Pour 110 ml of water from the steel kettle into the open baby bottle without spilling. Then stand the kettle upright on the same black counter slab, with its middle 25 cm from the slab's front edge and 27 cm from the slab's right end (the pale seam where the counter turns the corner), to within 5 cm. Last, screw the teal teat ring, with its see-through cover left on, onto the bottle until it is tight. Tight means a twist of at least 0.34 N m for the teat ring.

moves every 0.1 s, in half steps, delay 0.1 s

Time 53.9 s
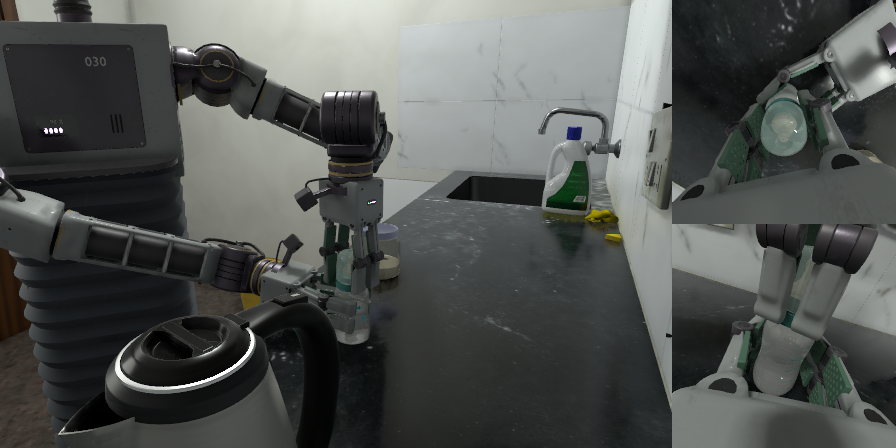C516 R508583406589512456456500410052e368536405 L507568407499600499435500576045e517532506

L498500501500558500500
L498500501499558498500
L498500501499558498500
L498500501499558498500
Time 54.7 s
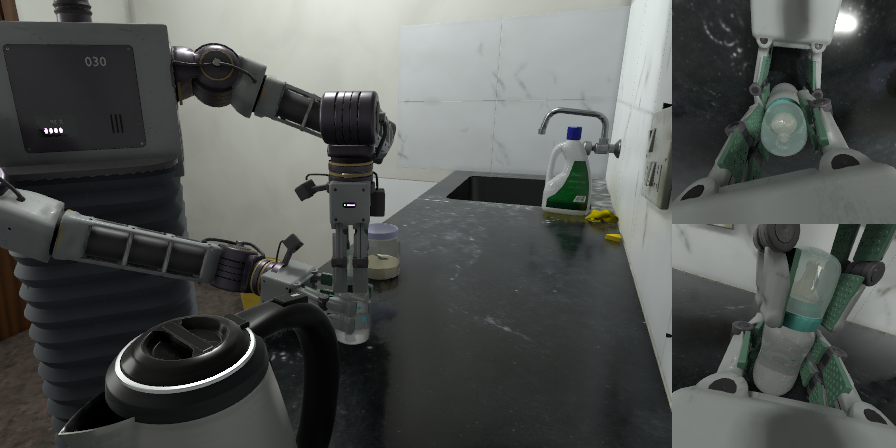C516 R508583406589512456456501410052e368536405 L507568407499600500513500599045e519528506

L497500500499558498500
L497500500500558500500
L497498500498558501500
L497498500498558501500
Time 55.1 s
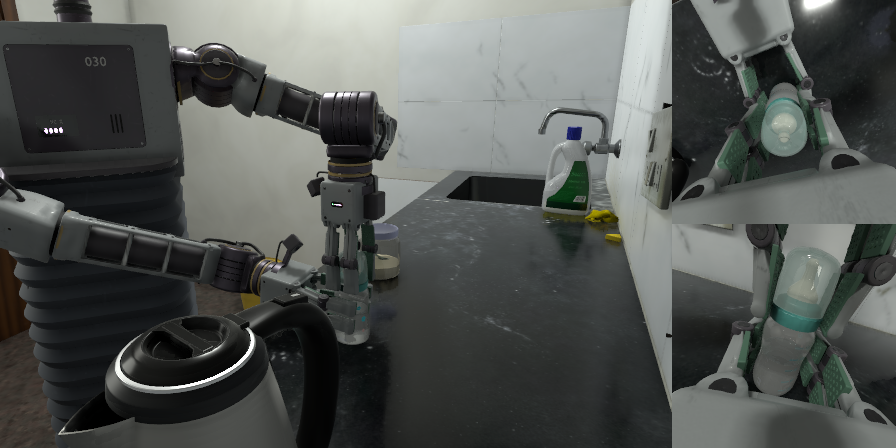C516 R508583406589512456456501410052e368536405 L507568407499600500553500585045e520526506

L497500500499558498500
L497500500499558498500
L497500500499558498500
L497498500499558498500
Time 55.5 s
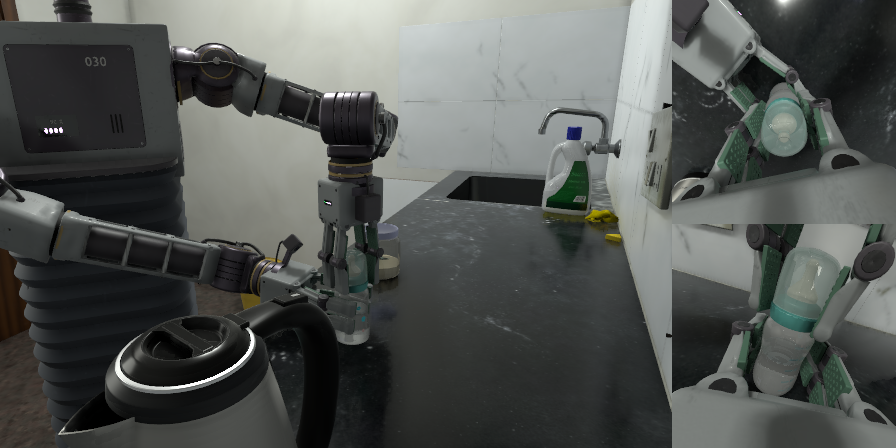C516 R508583406589511456456501410052e368536405 L507569407499600500583501556045e521524507

L497500500499556498500
L497500500498558501500
L497498500500558500500
L496498498499558498500
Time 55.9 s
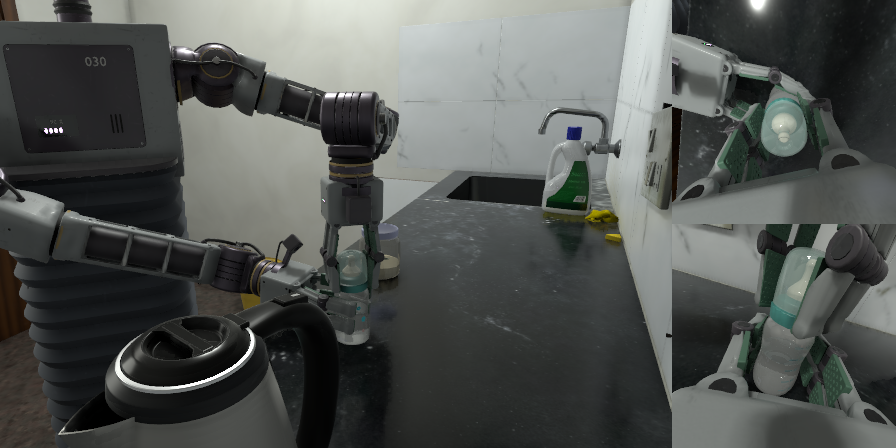C516 R508583406589512456456501410052e368536405 L508569407499600500599501517045e521522507

L496500498499558498500
L496500498497558500500
L497498500497558500500
L496498498497556500500
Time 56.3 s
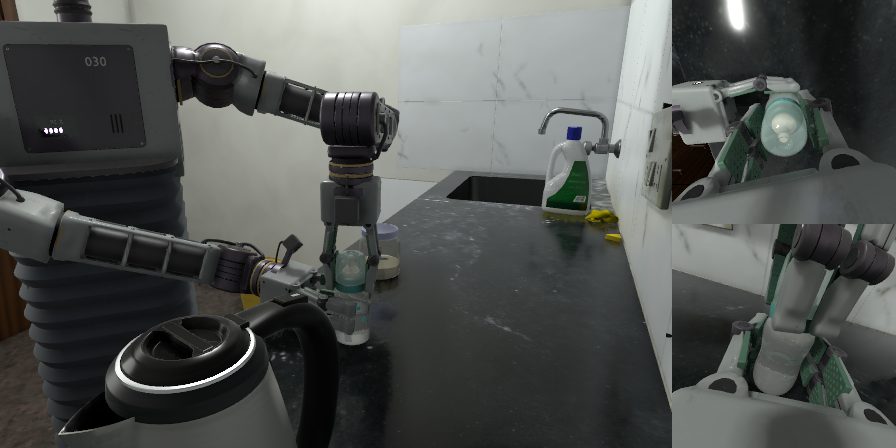C516 R508583406589511456456501410052e368536405 L508569407499600500597501476045e522521507

L496498498497558500500
L494500499499558498500
L496500501500558500500
L496498501498558501500
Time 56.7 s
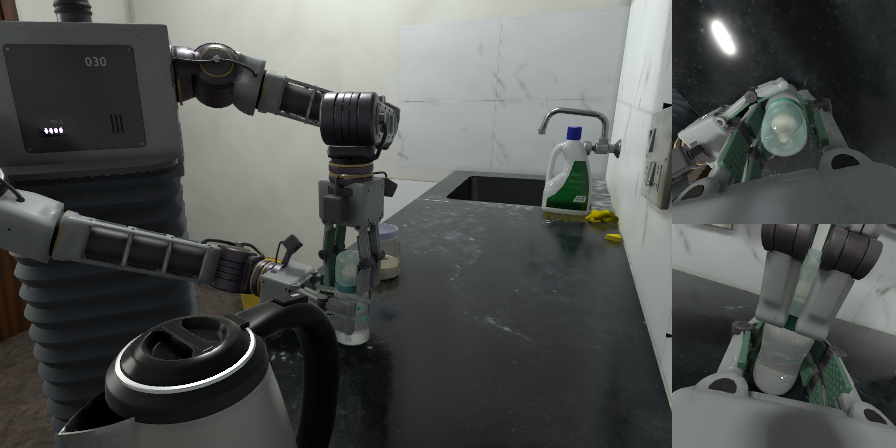C516 R508583406589511456456501410052e368536405 L508569407499600500579500438045e522520507

L496500501498558501500
L494500499497558500500
L494500499498558501500
L494498499498558501500
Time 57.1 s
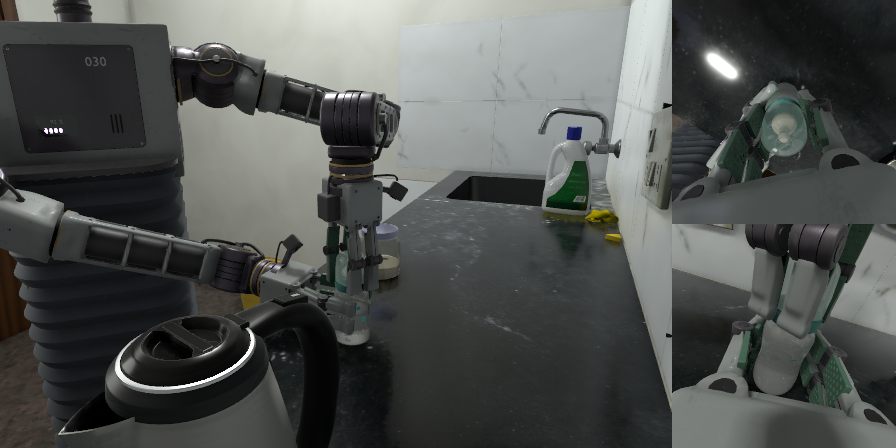C516 R508583406589511456456500410052e368536405 L508569407499600500546500411045e522519507

L494498499498558501500
L494500499498558501500
L496500501498556501500
L494500502497558500500
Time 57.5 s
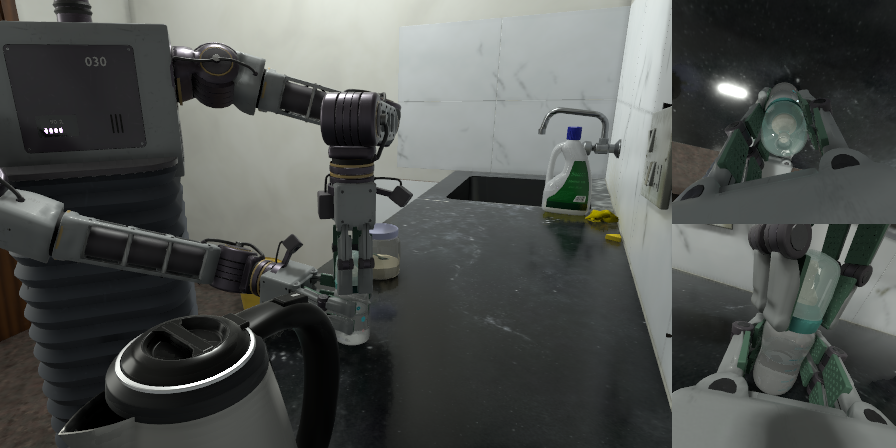C516 R508583406589511456456500410052e368536405 L508569407499600500506500400045e522519507

L494500502497558500500
L496500501498558501500
L496500501498558501500
L496498501498558501500
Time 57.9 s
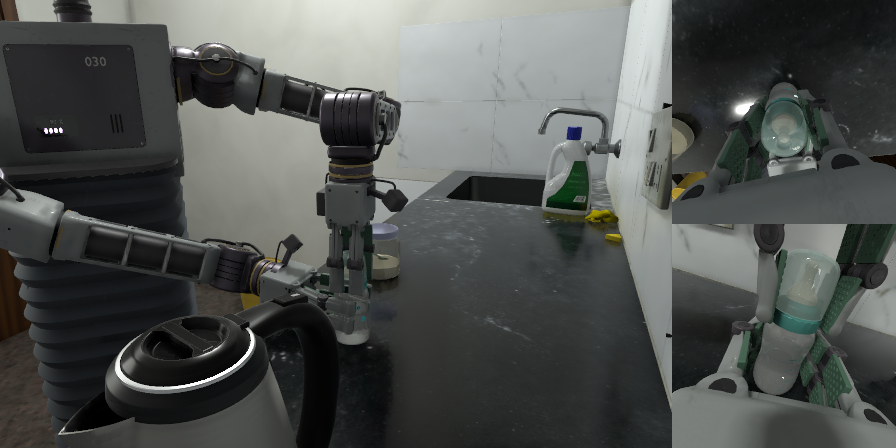C516 R508583406589512456456500410052e368536405 L508569407499600500465500406045e523518507

L496500501498558501500
L496500501498558501500
L496500501498558501500
L496500501498558501500
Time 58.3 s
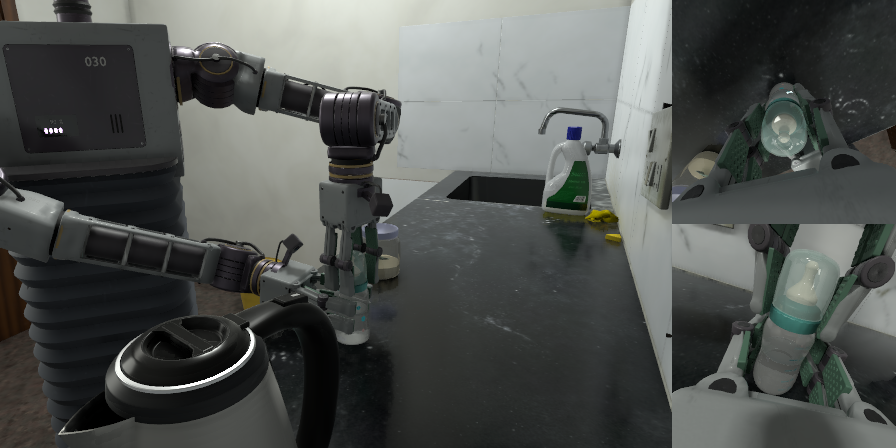C516 R508583406589512456456499410052e368536405 L508569407500600500429500429045e523517507

L496500501498556501500
L496500501498558501500
L496500501498558501500
L496500501498558501500
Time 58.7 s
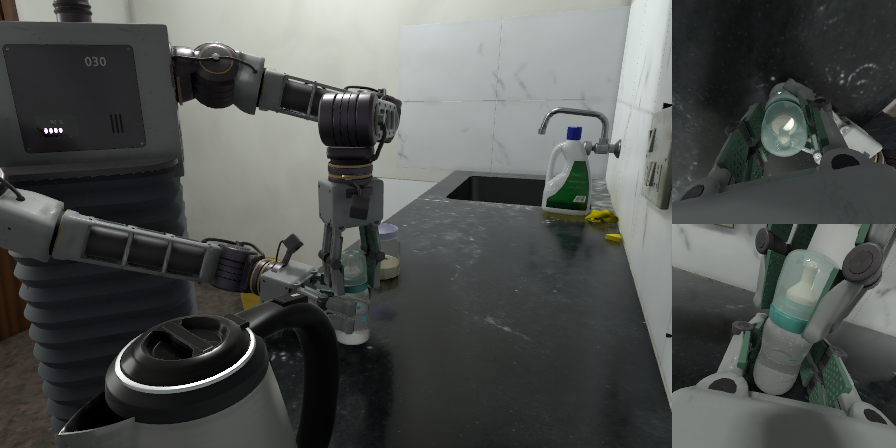C516 R508583406589512456456499410052e368536405 L508569407500600500407500464045e523517507

L496500501498546501500
L497500502500524503500
L497500502500508503500
hold
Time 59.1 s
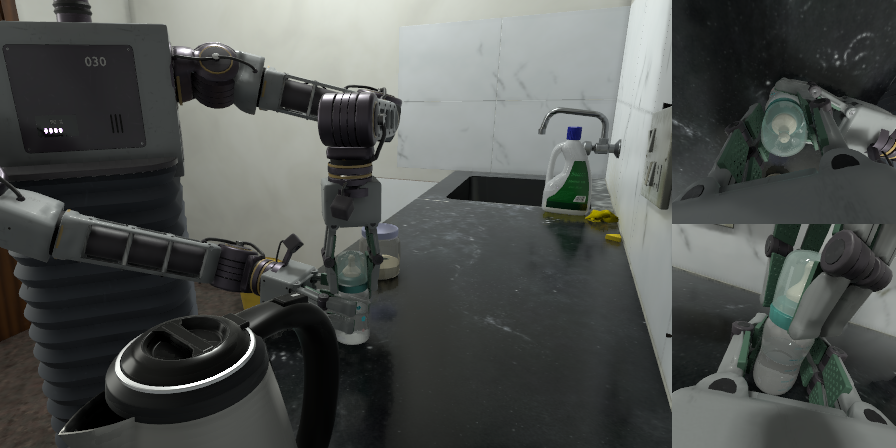C516 R508583406589512456456499410052e368536405 L508569407500600500401500490045e523516507

hold
L496500501498500501513
hold
L496498501
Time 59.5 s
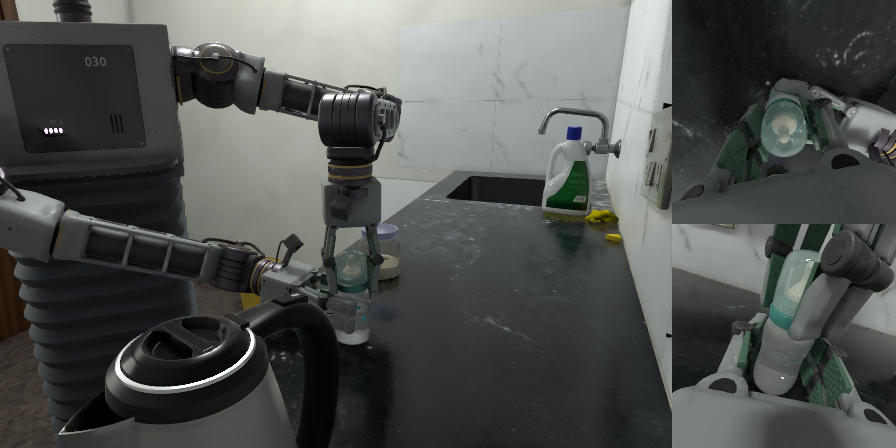C516 R508583407589512456456500410052e368536405 L507569407500600500400500490053e523516507

hold
L497496502500488500500
L497496502500466500500
L498496501500450500500
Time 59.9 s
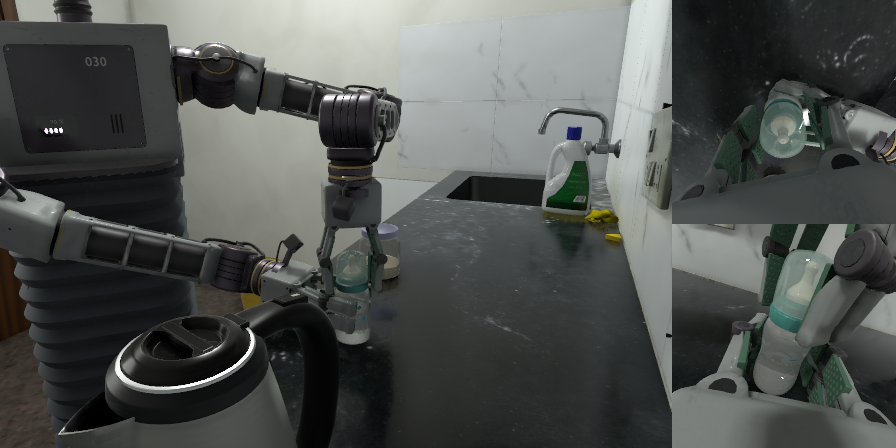C516 R508583406589512457456500410052e368536405 L507569407499600500401499484058e523516507

L498496501500444500500
L498496501500442500500
L496496501502442499500
L496496501502444499500
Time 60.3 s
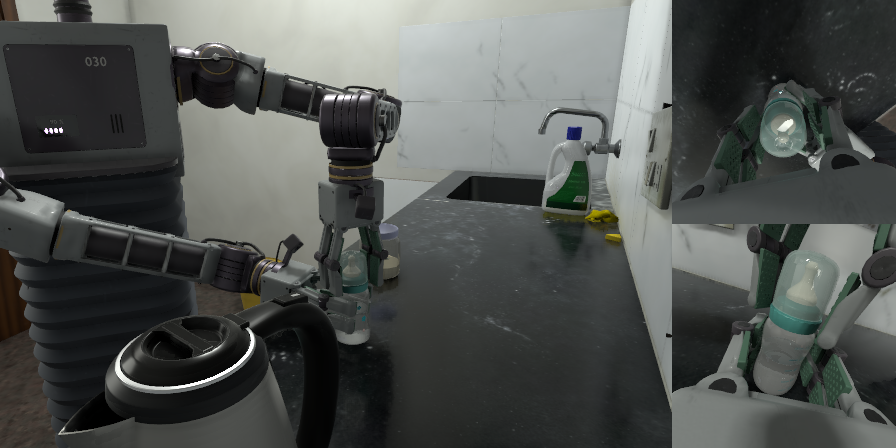C516 R508583406589512456456500410052e368536405 L508569407499600499416499446058e523516507

L498496501500444500500
L500496503499444498500
L498496501499444498500
L497498502500444500500
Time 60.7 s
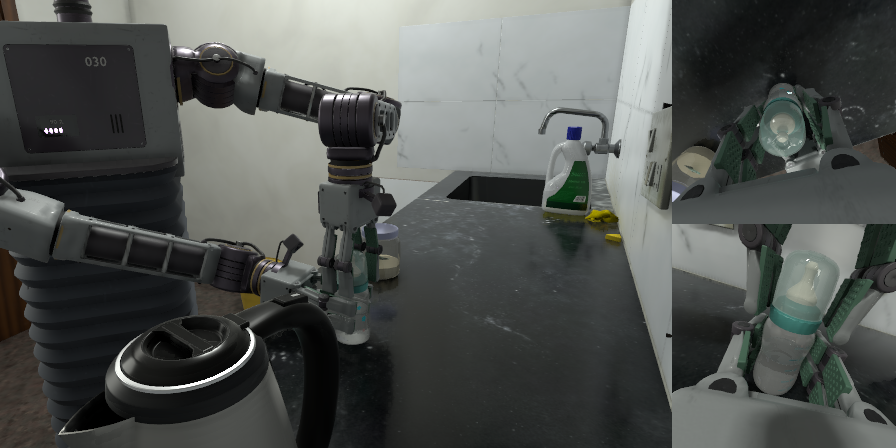C516 R508583406589512456456500410052e368536405 L507569407500600499445499416058e523517507

L497498502500442500500
L498496501502442499500
L498496501502444499500
L498496501500444500500
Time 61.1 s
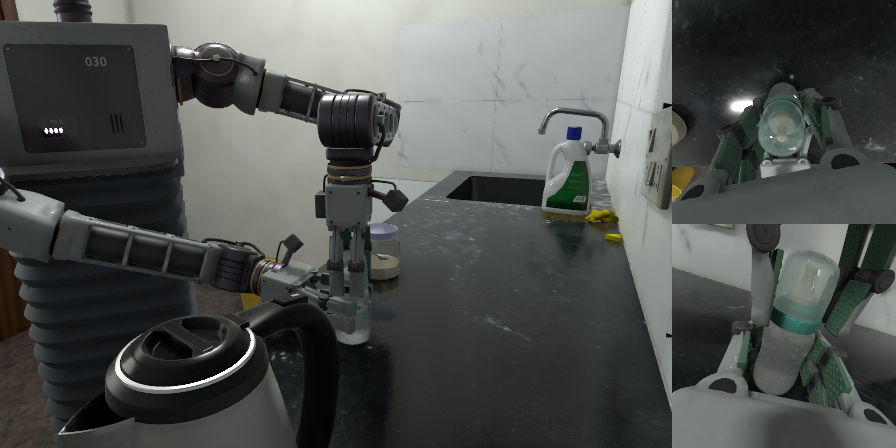C516 R508583406589512456456500410052e368536405 L507569407500600500484500401058e522518507

L497496502500444500500
L497496502500444500500
L496498501500444500500
L496496501500442500500
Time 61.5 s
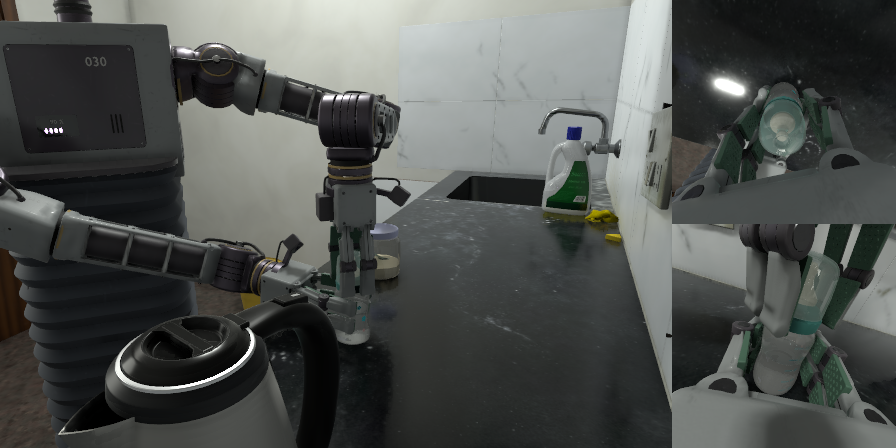C516 R508583406589512456456500410052e368536405 L507569407500600500525500403058e522519507

L498496501502442499500
L498496501500444497500
L498496501499444498500
L497496502500444500500
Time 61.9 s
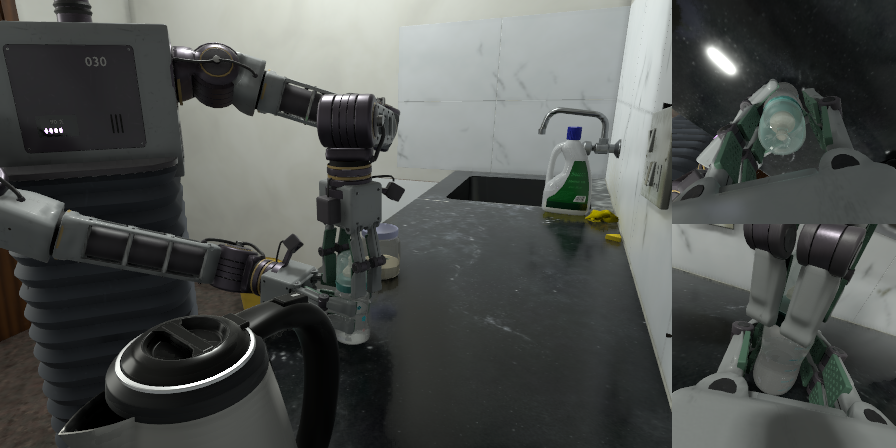C516 R508583406589512456456500410052e368536405 L507569407501600500563500422058e522521506

L497496502500444500500
L497498502500444500500
L497498502500444500500
L498496501500456500460
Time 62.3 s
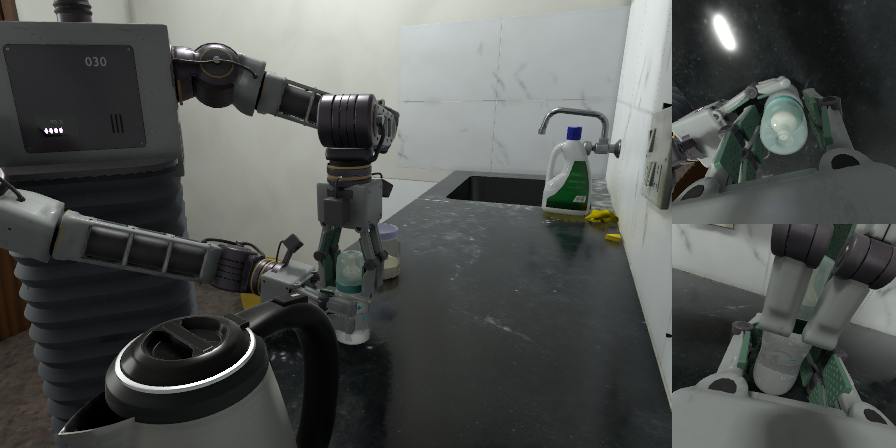C516 R508583406589512456456500410052e368536405 L507569407500600500589500454058e521522507

L498496501500478500460
L498496501502494499460
L497496502502500499460
L497496502500500500490
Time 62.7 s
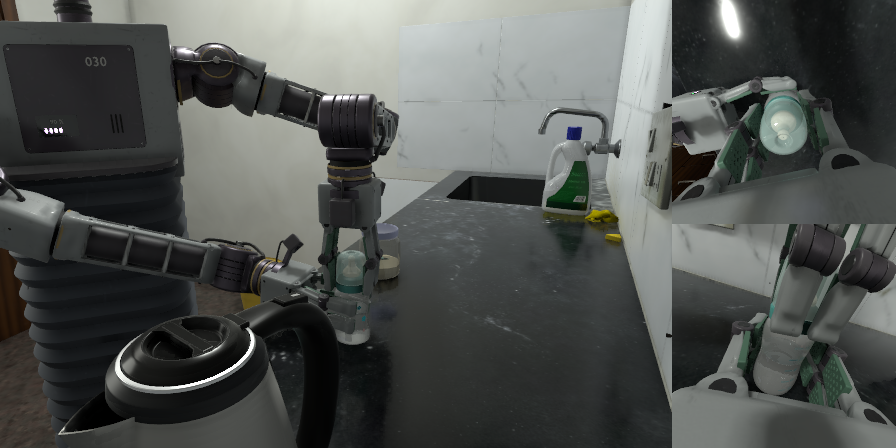C516 R508583406589512456456500410052e368536405 L507569407500600501595500469046e521523506

L497498502500500500490
L497500502500502500490
hold
L498502501500500500500
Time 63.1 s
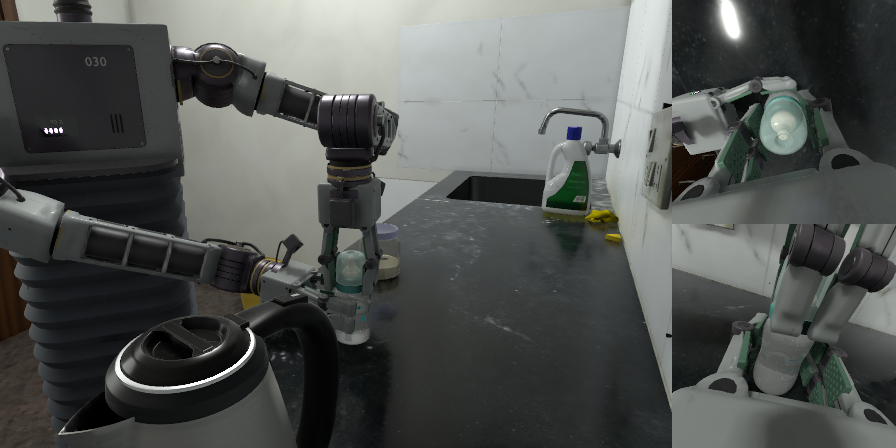C516 R508583406589511456456500410052e368536405 L507569407500600500595500468045e521523506

hold
L498500501500512500500
L497500502500536500500
L497500502500552500500
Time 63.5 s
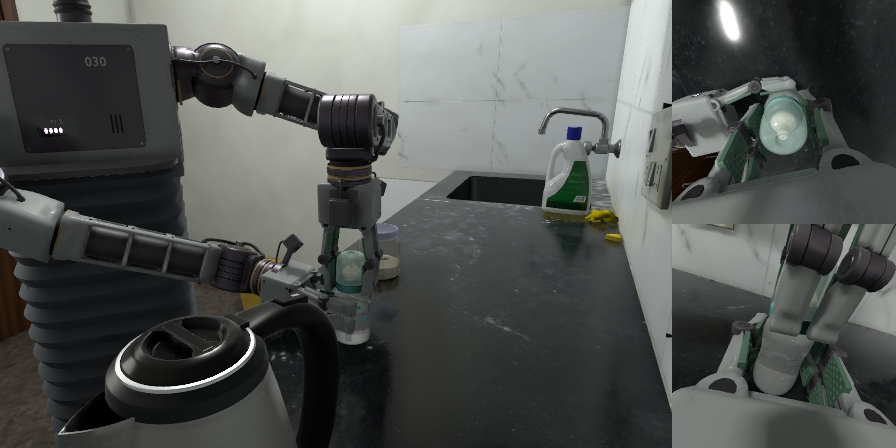C516 R508583406589512456456500410052e368536405 L507569407500600501593500462045e521523506

L498500501500558500500
L498500501500558500500
L498500501498558501500
L498500501498558501500
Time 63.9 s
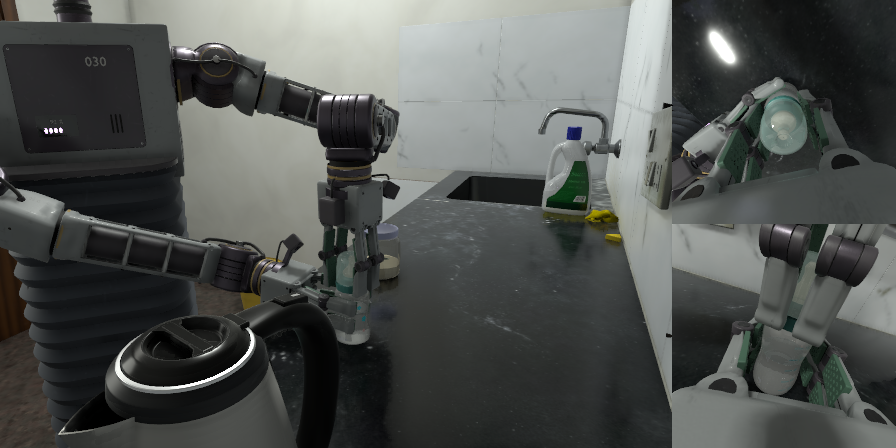C516 R508583406589512456456500410052e368536405 L507569407500600501570500429045e521522506

L498500501500560500500
L498498501499558498500
L498498501500558500500
L498500501500558500500
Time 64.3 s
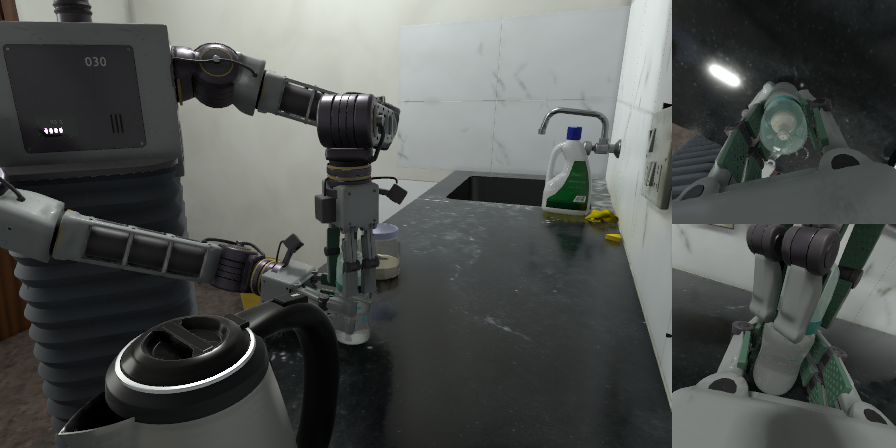C516 R508583406589512456456500410052e368536405 L507569407500600500535500406045e522520507

L498500501498558501500
L498500501498558501500
L497498500500558500500
L497498500500558500500
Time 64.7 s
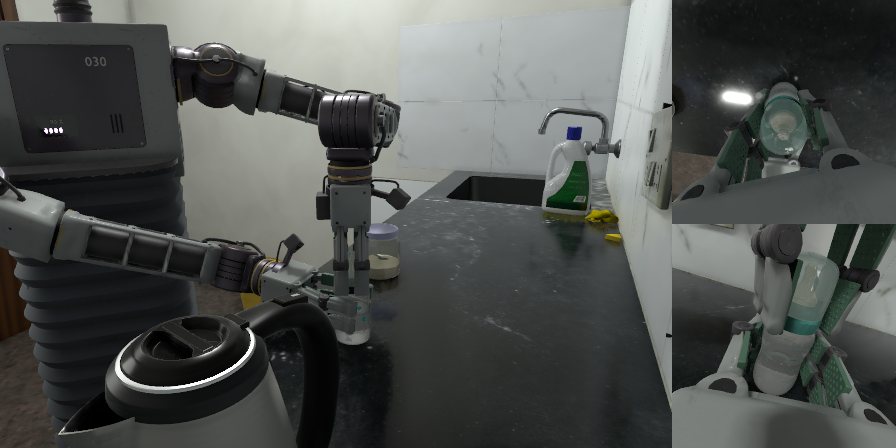C516 R508583406589512456456500410052e368536405 L507570407500600500493500400045e522519507

L497500500498558501500
L497500500498558501500
L497500500498558501500
L497498500498558501500
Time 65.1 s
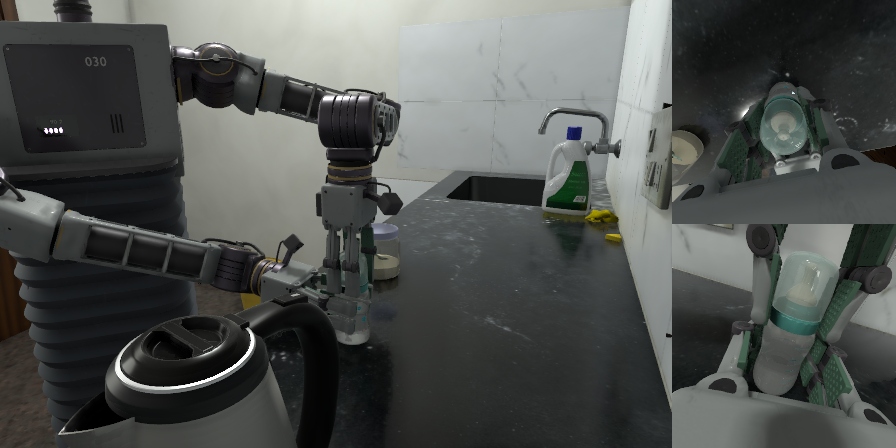C516 R508583406589512456456501410052e368536405 L507570407500600500453500412045e522518507

L497498500498554501500
L497498500499550498500
L497500500499544498500
L497500500498538501500
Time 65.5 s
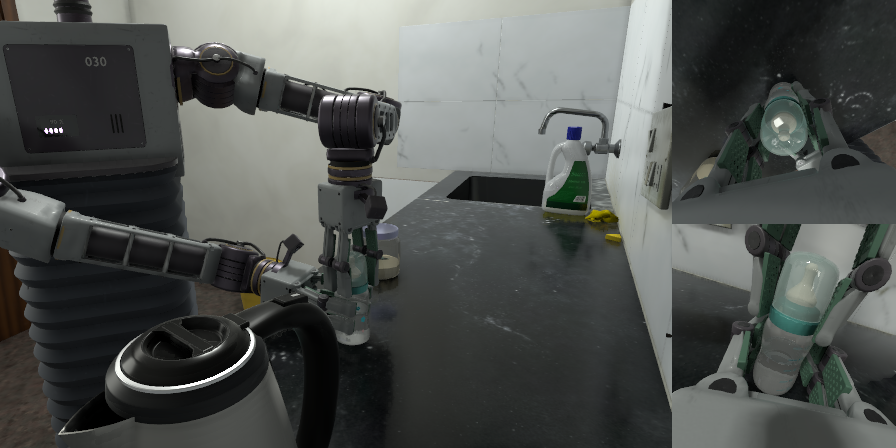C516 R508583406589512456455500411052e368536405 L507570407500600500424500435045e523517507

L497498500498526501500
L497498500500514500500
hold
hold
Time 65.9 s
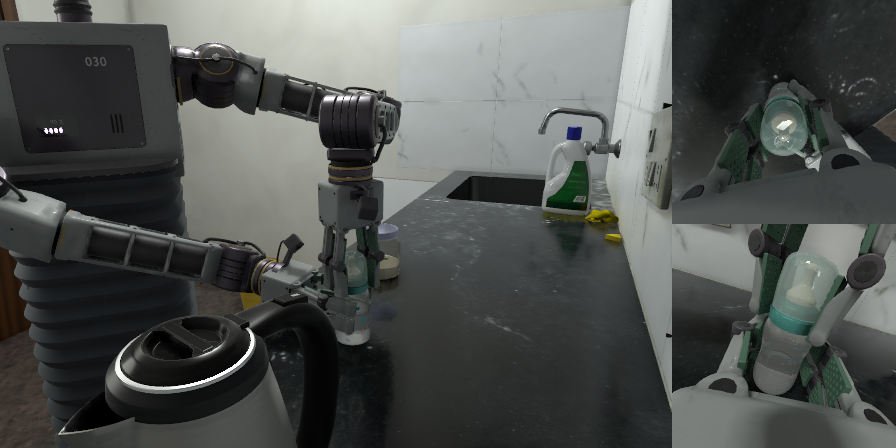C516 R508583406588512455454500411052e368536406 L508570407500600500416500445045e523517507

L498496501500500500500
hold
hold
hold
